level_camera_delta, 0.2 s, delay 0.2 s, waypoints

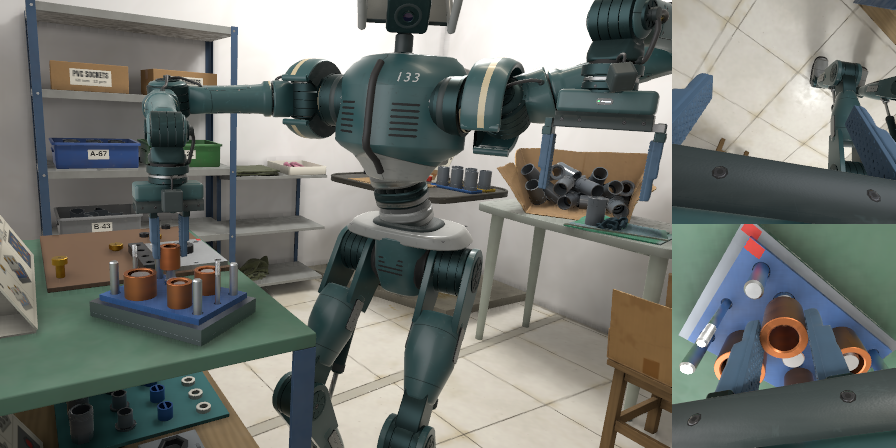R -278 261 860, 1 100 1, 88 -1 47, 34. L 344 82 664, 0 100 0, -83 0 55, 110. Base. Camera 361, 1 22 97, 100 -5 0

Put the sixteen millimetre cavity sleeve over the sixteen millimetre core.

R501526500499499501466 L500500500 B500500500
